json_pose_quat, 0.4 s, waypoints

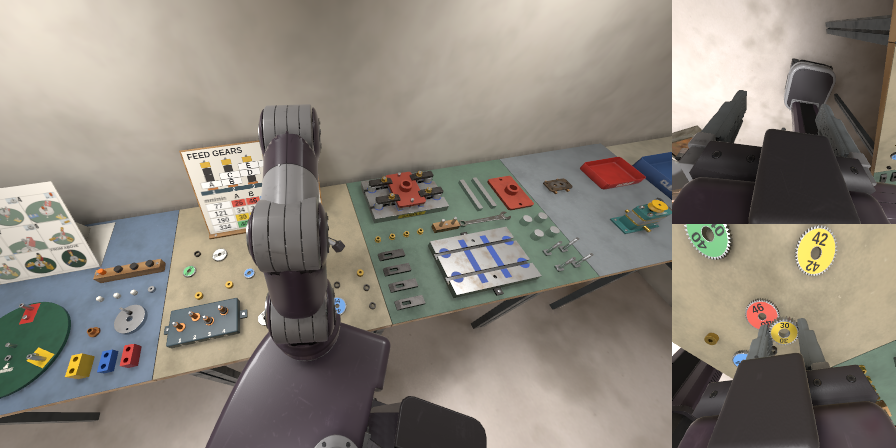R 153 -431 79, 0 -1 -100, 8 -100 1, 36. L 356 283 237, 0 0 -100, 0 -100 0, 94. Base. Head -72 54. Camera -37 -70 827, 18 -55 -81, -95 -30 0
{"right": {"position": [0.153, -0.431, 0.079], "rotation": [0.003, 0.999, 0.040, -0.001], "gripper": 0.036}, "left": {"position": [0.356, 0.283, 0.237], "rotation": [0.001, -1.000, 0.000, 0.001], "gripper": 0.094}, "base": [0.000, 0.000, 0.000], "head": [-1.263, 0.950]}

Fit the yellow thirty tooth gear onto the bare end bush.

{"right": {"position": [0.266, -0.331, 0.101], "rotation": [-0.001, 0.999, 0.041, 0.001], "gripper": 0.026}, "left": {"position": [0.357, 0.283, 0.237], "rotation": [0.000, -1.000, 0.000, 0.001]}}
